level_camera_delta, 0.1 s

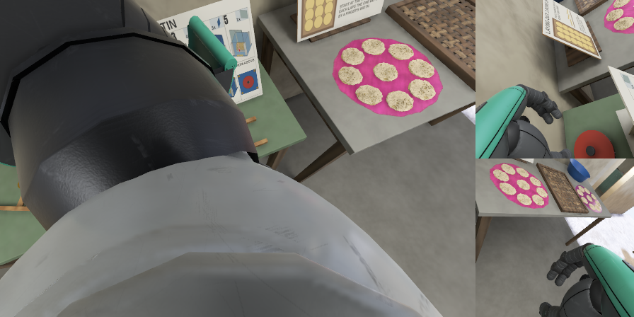R 491 219 -179, 0 100 1, 46 -1 89, 31, tips 15 24 124, 23 70 125, 7 70 125, -10 40 66, -22 39 59. L -145 228 645, 1 100 0, -78 1 -63, 44, tips 15 -18 124, 23 -76 126, 6 -77 126, -10 -40 66, -21 -39 59. Base. Head 57 69. Camera 564, -5 94 33, 100 5 0

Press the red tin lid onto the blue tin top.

R500500500t500500500r500500500l500500499 L501500500500500500501t500500500r500500500l500500500 B500500500 E500500
